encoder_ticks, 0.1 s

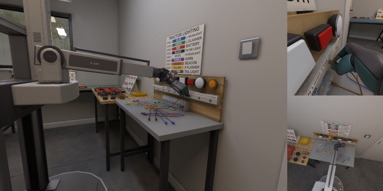R joints -12 84 203 -48 -56 122, 868 59 912, 61 12 -78, 19 -98 1, 0, tips 15 42 121, 16 63 122, 7 32 70, -8 29 63, -17 31 56. Torso joints 634. Base. Camera 334 -853 1074, 23 96 -17, 97 -23 2
1911,2998,203,1507,1408,3434,0,15,42,121,16,63,122,7,32,70,-8,29,63,-17,31,56,634,0,0,2048

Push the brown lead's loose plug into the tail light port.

1912,2996,208,1508,1416,3433,1,19,65,109,21,35,112,7,33,70,-8,29,62,-17,32,56,634,0,0,2048
